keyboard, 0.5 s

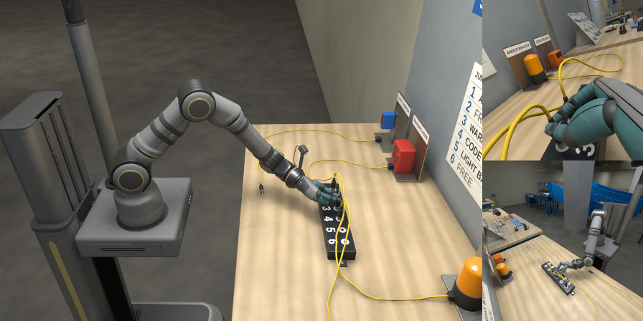R 241 704 856, 91 41 -4, -2 -5 -100, 0, tips 16 31 104, 15 45 105, 5 37 54. Base. Camera 773, -2 55 83, 100 4 0

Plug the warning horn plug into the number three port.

> r5 s2
